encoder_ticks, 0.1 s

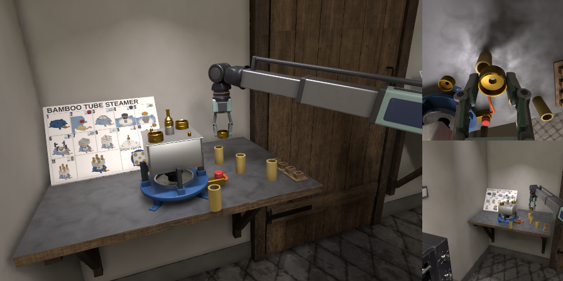R joints 54 99 184 184 0 -99 54, 533 -659 131, 0 0 -100, -95 30 0, 43. Torso joints 537. Base. Camera 891 293 430, -29 -90 -31, -95 32 -5
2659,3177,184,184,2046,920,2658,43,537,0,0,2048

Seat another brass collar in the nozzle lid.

2624,3192,206,205,2048,905,2693,33,537,0,0,2048
